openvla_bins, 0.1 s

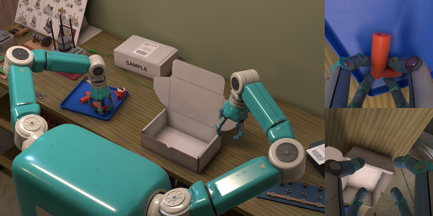R 222 70 1610, -13 70 70, -85 29 -44, 60, tips 0 -37 123, 37 0 123, 0 37 123, -37 0 123. L -244 6 1974, 2 77 64, 2 -64 77, 26, tips 0 22 123, 22 0 123, 0 -17 123, -19 0 123. Base. Camera 1296, -1 -76 -64

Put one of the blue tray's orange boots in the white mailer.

128 128 128 128 128 128 120 128 128 128 128 128 128 128 128 128 128 128 128 128 121 122 128 128 128 23 128 128 128 128 128 128 128 128 128 128 128 128 128 128 128
